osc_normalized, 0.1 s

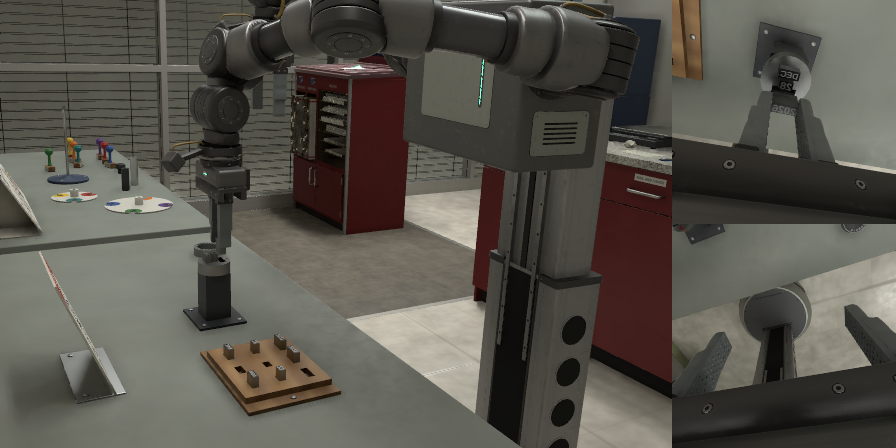R 426 -168 331, 0 0 -100, 0 -100 0, 110. L 561 -7 138, 0 0 -100, 7 -100 0, 24. Base. Camera 860 1058 464, -41 -87 -26, -91 42 4

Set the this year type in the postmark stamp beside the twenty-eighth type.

[0.000, 0.000, 0.000, 0.000, 0.000, 0.000, -1.00, 0.001, 0.002, -0.006, 0.000, 0.000, 0.000, 0.73, 0.000, 0.000, 0.000]
